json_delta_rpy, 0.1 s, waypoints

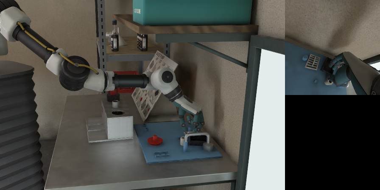R 429 -714 65, 0 0 -100, 56 -83 0, 19, tips 15 30 124, 24 64 125, 6 64 125, -10 40 66, -22 39 60. Base. Camera -487 -1278 517, 72 63 -29, 66 -75 0

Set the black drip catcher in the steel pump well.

{"arm": {"position": {"x": -0.9, "y": -2.4, "z": -21.7}, "rotation": {"roll": -0.2, "pitch": 0.0, "yaw": 0.0}, "grip": 0.20, "thumb": {"thumb_x": -0.1, "thumb_y": -0.7, "thumb_z": -0.1}, "index": {"index_x": 0.0, "index_y": -0.2, "index_z": 0.0}, "middle": {"middle_x": -0.1, "middle_y": 0.8, "middle_z": 0.0}, "ring": {"ring_x": -0.1, "ring_y": -0.3, "ring_z": -0.9}, "little": {"little_x": 0.7, "little_y": 0.1, "little_z": -0.7}}, "base": {"forward": 0.0, "left": 0.2, "turn_left": 0.0}}
